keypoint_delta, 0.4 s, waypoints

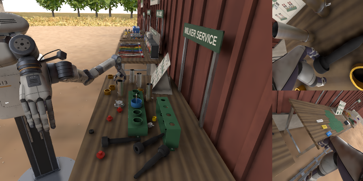R -278 312 455, 0 100 0, 53 0 -85, 96, tips 15 -12 123, 21 106 124, 4 106 125, -13 107 122, -28 104 102. L -154 601 1473, -43 90 11, -86 -38 -34, 64, tips 14 -7 125, 24 -86 126, 6 -86 126, -10 -40 66, -21 -39 59. Base. Camera 641, 1 43 90, 100 -1 0

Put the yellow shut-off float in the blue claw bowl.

R500500500 L500453499504501502496498499t500500500i500500500m500500500r500500500l500500500 B500500500
